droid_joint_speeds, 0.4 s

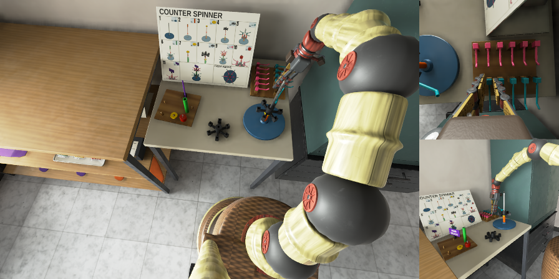R joints 2 22 32 67 14 61 -105, 695 41 54, -2 21 -98, 99 11 0, 20. Torso joints 5. Base. Camera 37 206 734, 41 10 -91, 24 -97 0

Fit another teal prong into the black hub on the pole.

[0.00, 0.01, -0.01, -0.01, -0.01, 0.02, 0.01, 1.00, 0.000, 0.000, 0.000, 0.000]
